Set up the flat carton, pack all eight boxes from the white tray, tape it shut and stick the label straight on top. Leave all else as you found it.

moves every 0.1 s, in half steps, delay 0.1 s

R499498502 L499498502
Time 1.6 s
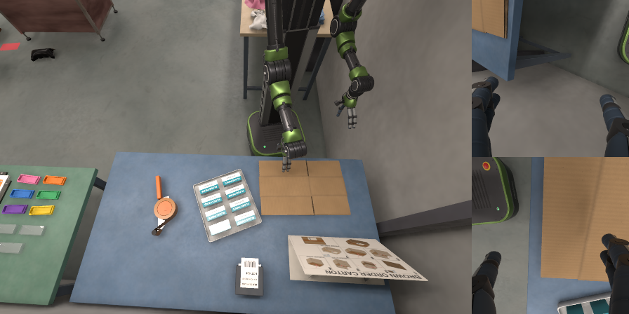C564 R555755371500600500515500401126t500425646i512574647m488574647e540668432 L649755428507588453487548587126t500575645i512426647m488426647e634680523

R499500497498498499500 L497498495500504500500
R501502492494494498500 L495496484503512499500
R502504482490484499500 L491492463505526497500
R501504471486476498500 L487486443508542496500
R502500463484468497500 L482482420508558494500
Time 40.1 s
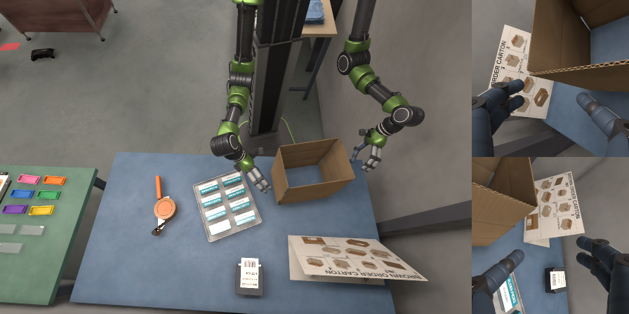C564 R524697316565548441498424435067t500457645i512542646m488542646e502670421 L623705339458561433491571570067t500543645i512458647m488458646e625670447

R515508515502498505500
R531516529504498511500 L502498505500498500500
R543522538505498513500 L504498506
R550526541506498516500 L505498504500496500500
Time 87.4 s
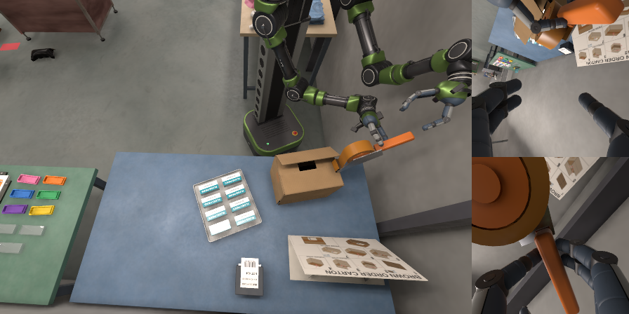C564 R645694355514500401569571510017t500483644i512514647m488519646e576722457 L647653358424550459554514417074t500546645i512455647m488455647e662689448

R540552508493500545500 L406550450532498490500
R535554508494500543500 L387560447530494486500
R529548506494500539500 L376566450528488482500
R521538504496498528500 L368574454524484480500
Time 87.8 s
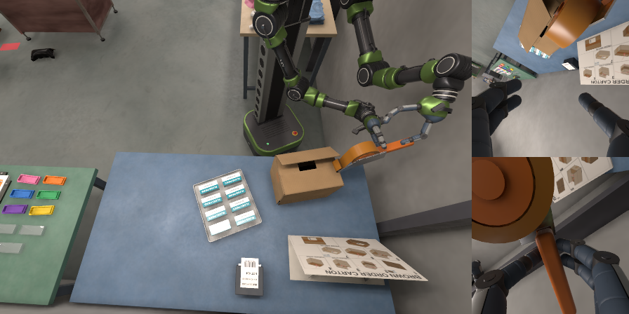C564 R652703356514500401547588507016t500483644i512515646m488519646e578721457 L630664349429562468558526422074t500546645i512455647m488455647e649684442

R514526504497498519500 L365576460523482479500
R507514504 L364580464519480477500
R503506502500500504500 L366582469518480476500
L368590476514478474500
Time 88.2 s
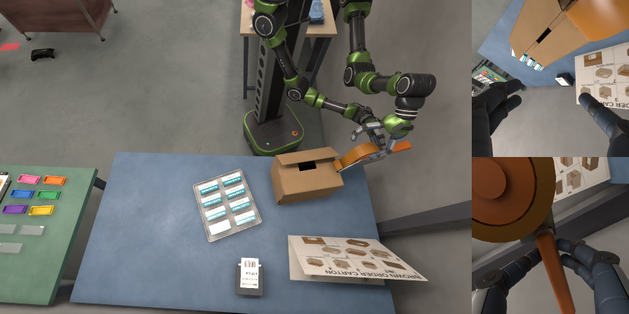C564 R654707356514500401539592506016t500483644i512515646m488519646e578721457 L607678341441575469569527433074t500546645i512455647m488455647e631682440

L372594481513478472500
L375600488510478473500
L377602493507478474500
L382606499503478476500
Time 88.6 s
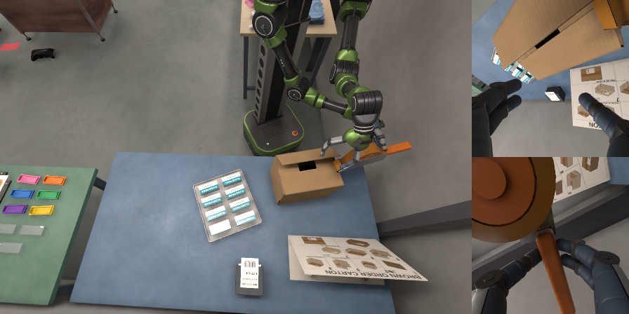C564 R654707356514500401539592506016t500483644i512515646m488519646e578721457 L586696338458585469581520445074t500546645i512455647m488455647e614680442

R502498504499500502500 L390606506501480477500
R508502505498500506500 L408600511498482480500
R517508506497498512500 L426588512497486482500
R526516507497498519500 L451572510
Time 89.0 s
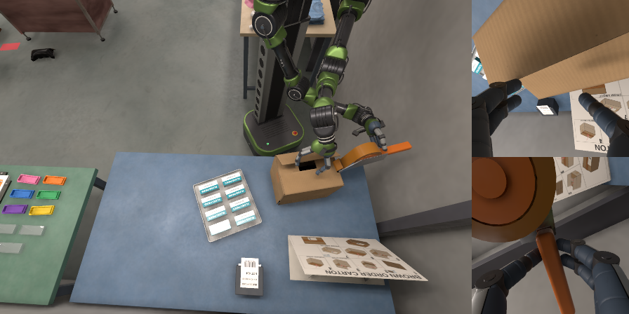C564 R655708356514500401536593505016t500483644i512515646m488519646e579721456 L569713338473590465588509454074t500546645i512455647m488455647e601677445

R533524507497500527500 L471558508497496493500
R533532507496500533500t500519492i500485494m500477490 L488550504499498497500
R533538507495500535500 L495544504
R526540507494500532500 L500540504t500500501i500499500
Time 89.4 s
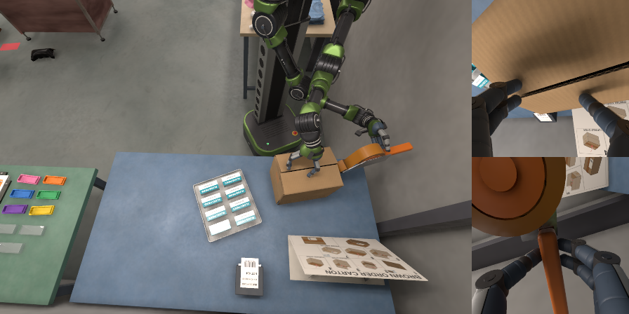C564 R661713357514500401519598503016t500483644i512517647m488516645e581719456 L565722339476590464590506456074t500546645i512456647m488455647e598676445

R522542507496502528500i500482493m500481491 L500534504
R514536504497502524500i500478491m500483492 L500526504
R510532504497502519500 L501524506i500498500
R503526502498502515500 L501524506
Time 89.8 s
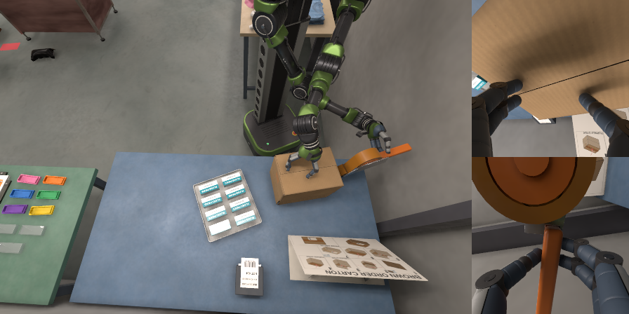C564 R664720358513500401504600500016t500483644i512519647m488514645e584716455 L565724339477590463590505456074t500546645i512456646m488455647e598676445

R502518501498502511500 Li500497500
hold
R500500500500500504500
R498498499500500504500 Li500497501
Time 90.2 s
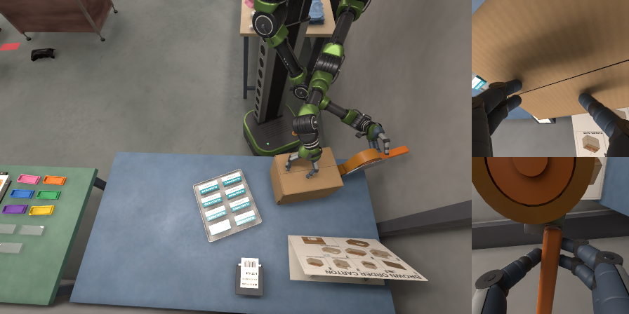C564 R664723359512500401501600500016t500483644i512519647m488514645e585715454 L565724339477590463590505456074t500546645i512456646m488455647e598676446

R498498499
Rm500484493
Lt500496501i500502501m500504500
R500496500 L501516506t500495500i500504501
R502494501 L501506506t500486499i500511500m500510499
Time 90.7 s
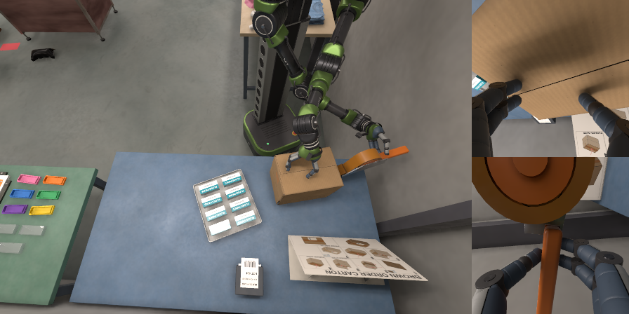C564 R664723358512500401500600500016t500483644i512519647m488514645e585716454 L565724339477590463590505456073t500546645i512456646m488456647e598676445

R504490500 L500488504t500478497i500518499m500514499
R508486503 L500464504t500478496i500519498m500514498
R511480505 L501434506t500490498i500511499m500508499
R512478507 L501414506t500502501i500501500m500499500
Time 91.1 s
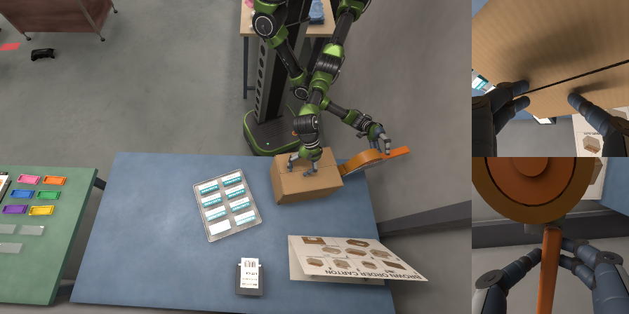C564 R665722358512500401500600500016t500483644i512519647m488514645e586715454 L565721339476590464590506456038t500526642i512470645m488470645e598676445

R509476515499502497500 L504406505t500509502i500495501m500495501
R505476522504506490500 L503408502497502501500t500510502i500493501m500493501
R497474538508510477500 L506422502496504502500t500507502i500496501m500497501
R485472554512516465500i500477491 L507434500493506503500t500509502i500492501m500493501
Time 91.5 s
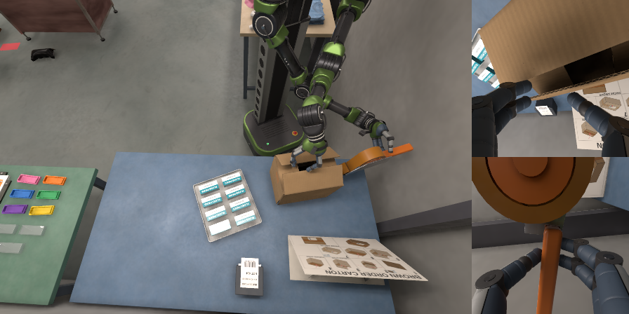C564 R667718360510501401504600501016t500483644i512519647m488514645e587715456 L565706339476590464589506455050t500534644i512466646m488466646e598672444

R474476559512520463500 L508454498493506503500t500507501
R479484541509514475500 Li500495500m500495500
hold
L502498501500502500500
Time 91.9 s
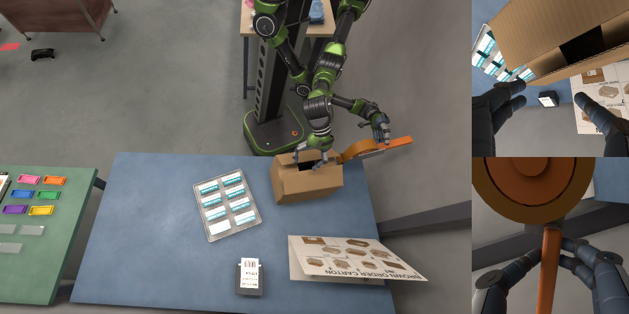C564 R663715369502507400524597507016t500483644i512519647m488514645e587716460 L566699338473589462588506453064t500541646i512460647m488460647e598673444

hold
L501498503
hold
R500496504m500485494
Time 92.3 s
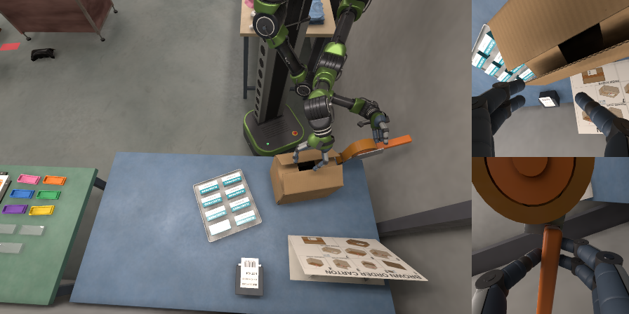C564 R663715368502507400525597507016t500483644i512519647m488514645e588716460 L566699338473589462587506452065t500541646i512459647m488460647e599673444

R496496507499502502500 L501498503
R487496513501506498500 L504498500500502500500
R471494524503514492500 L508496498499504502500
R448490538505524484500 L513496494501508503500
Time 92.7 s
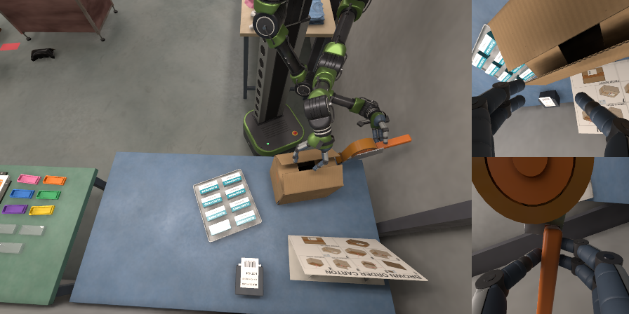C564 R661715369500508400526596507016t500483644i512519647m488515645e587716460 L567699338473589463587506451065t500541646i512459647m488460647e599673444

R423486551507534478500 L518496490501510503500
R397484555508540472500 L526494485500514504500
R377482552508544469500 L530494483500514504500
R365480542503542469500 L531492481498516506500
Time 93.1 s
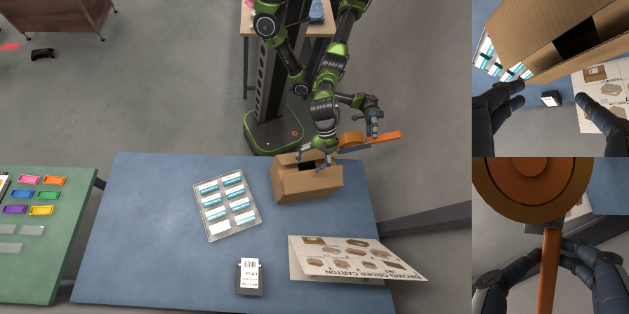C564 R647713377483514402541591505016t500483644i512519647m488515645e583720464 L570698335469588465584508446065t500541646i512459647m488460647e603672442

R358478531498540470500t500519493i500476490 L530494483500516504500
R353478516494536472500 L531494484500516504500
R350478505491532473500 L530494486500516504500
R348478497490530475500 L532494487498514506500
